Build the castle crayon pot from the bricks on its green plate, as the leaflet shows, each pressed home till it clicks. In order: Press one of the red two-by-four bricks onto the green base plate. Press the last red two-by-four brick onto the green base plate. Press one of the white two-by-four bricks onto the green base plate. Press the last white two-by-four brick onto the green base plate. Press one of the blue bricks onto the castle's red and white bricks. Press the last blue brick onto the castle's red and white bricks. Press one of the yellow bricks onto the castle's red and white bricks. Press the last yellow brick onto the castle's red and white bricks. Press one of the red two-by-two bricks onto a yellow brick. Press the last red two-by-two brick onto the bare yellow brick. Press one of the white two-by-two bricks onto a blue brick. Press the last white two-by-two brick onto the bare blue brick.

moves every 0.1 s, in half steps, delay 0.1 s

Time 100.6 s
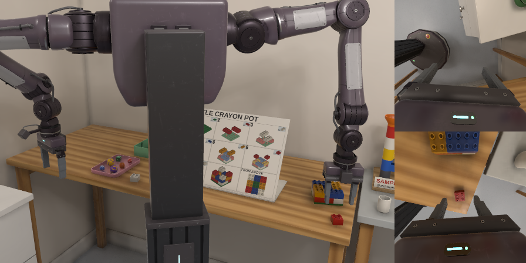C519 R613659523499600500600501491065e609515541 L383643549500600500430500572110e351529498

hold
R498500497
hold
hold
R499518498500500500482
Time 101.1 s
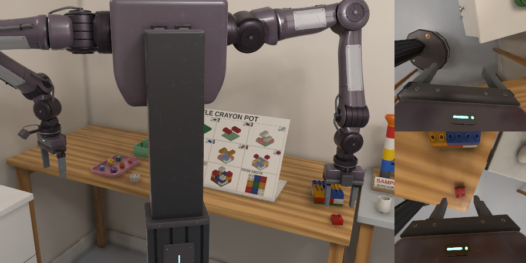C519 R613659522499600500600501491065e609516541 L383643549500600500430500572110e351529498

R500538500
R498548501
R500548500
R499536498
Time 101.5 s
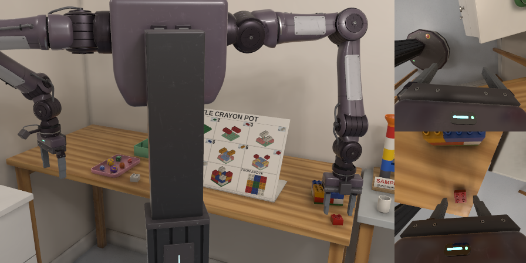C519 R613670523499600500600501491047e610527544 L383643549500600500430500572110e351529498

R499524498501500497473
R499512498
R499504498
hold
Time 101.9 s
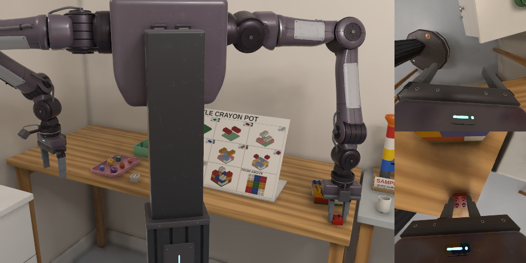C519 R613672523500600500600500491031e610530544 L382643549500600500430500572110e351529498

hold
R500482500
R498458504
R496434521501502502500
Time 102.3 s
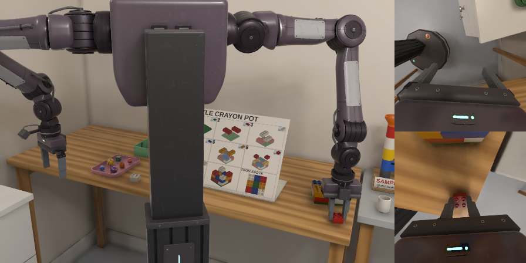C519 R613668523500600500600500491031e610525543 L383643549500600500430500572110e351529498

R493424539501504502500e494408474
R489434564500506500500e490420471
R487452584e490442476
R489462592498504501500
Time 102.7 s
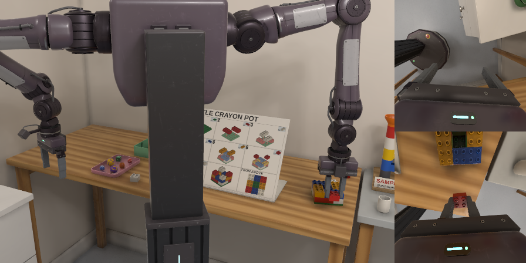C519 R611653537500600500599500488031e608508538 L382643549500600500430500572110e351529498

R490468594
R491486579500504500500
R492504561500504500500
R494514534
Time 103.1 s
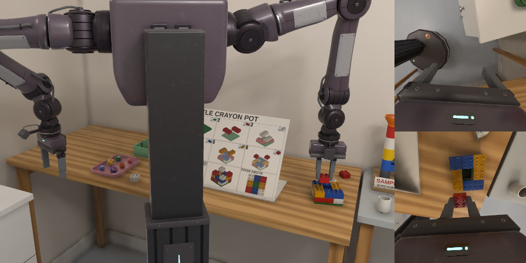C519 R609650555500600500599500485031e608507537 L383643549500600499430500572110e351529499

R499518510502502499500
R500514500
R501504497
hold
